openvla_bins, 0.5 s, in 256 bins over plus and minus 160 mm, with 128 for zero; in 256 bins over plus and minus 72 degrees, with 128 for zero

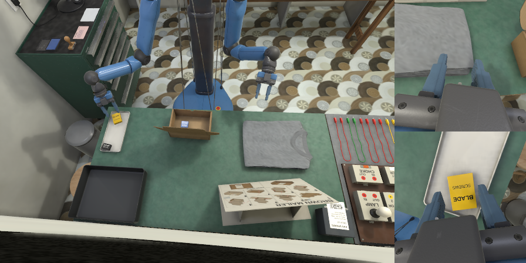R -503 -114 1221, 23 75 62, -92 38 -12, 54. L 338 -181 1078, -21 97 12, -96 -22 17, 40. Base. Camera 1088, -6 -44 -90

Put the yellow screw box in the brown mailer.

132 136 133 128 128 129 193 128 128 128 128 128 128 110 128 128 128
